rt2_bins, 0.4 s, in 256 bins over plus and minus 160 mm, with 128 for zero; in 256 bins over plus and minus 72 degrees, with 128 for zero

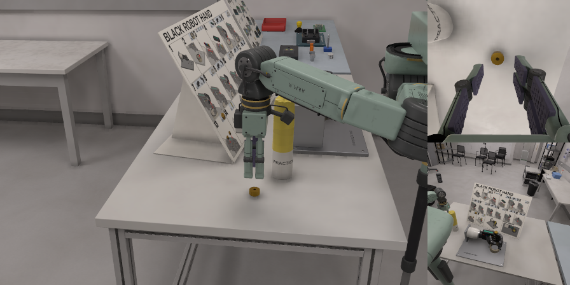R 585 168 83, 0 0 -100, 0 100 0, 44. Base. Camera 512 1155 609, 15 -89 -43, -99 -16 -2

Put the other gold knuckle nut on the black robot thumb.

0 129 127 94 129 127 128 161 128 128 128
